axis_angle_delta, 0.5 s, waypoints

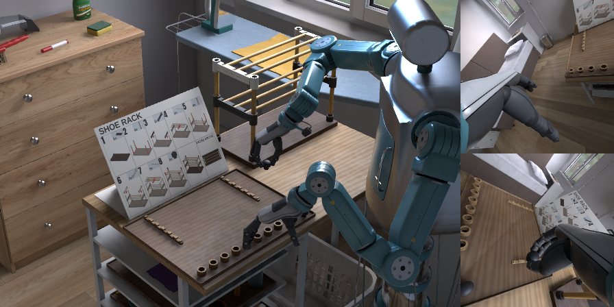R 430 -192 151, 1 0 -100, 100 4 1, 19, tips 15 31 124, 24 65 125, 6 64 125. L 444 311 234, 0 0 -100, -100 0 0, 96, tips 15 12 123, 21 -106 124, 4 -106 125. Base. Camera 556 1741 1362, -1 -85 -52, -100 1 0

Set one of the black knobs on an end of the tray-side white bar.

right position: 7.8 -14.1 12.3; rotation: -0.02 0.00 -1.00 10.1; gripper: 0.4; thumb: 0.1 1.3 -0.4; index: -0.1 -0.7 -0.2; middle: 0.0 -0.6 -0.2
left position: 0.0 0.0 0.0
base: 0.0 0.0 0.0
